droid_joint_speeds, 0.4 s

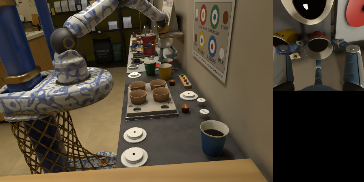R joints -38 56 1 66 -1 51 -12, 548 381 92, 9 6 -99, 63 77 10, 76, tips 0 -44 147, 40 23 147, -40 23 147. Torso joints 529. Base. Camera 369 -808 453, -3 90 -43, 100 -1 -9

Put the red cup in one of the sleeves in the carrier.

[0.01, -0.07, 0.00, 0.02, 0.00, 0.05, -0.01, 0.59, 0.000, 0.023, -0.004, -0.027, -0.017, -0.006, 0.031, -0.016, -0.006, 0.000, 0.000, 0.000, 0.000]
